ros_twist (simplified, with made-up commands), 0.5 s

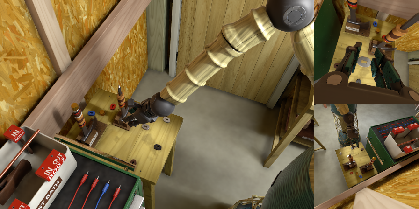R 766 112 212, 58 13 -81, 23 -97 1, 34. Camera 285 525 1215, 36 -43 -82, -76 -65 0

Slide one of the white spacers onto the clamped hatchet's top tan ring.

twist: {linear: {x: 0.136, y: -0.052, z: 0.169}, angular: {x: 0.00, y: 0.01, z: 0.13}}
gripper: {position: 0.030}
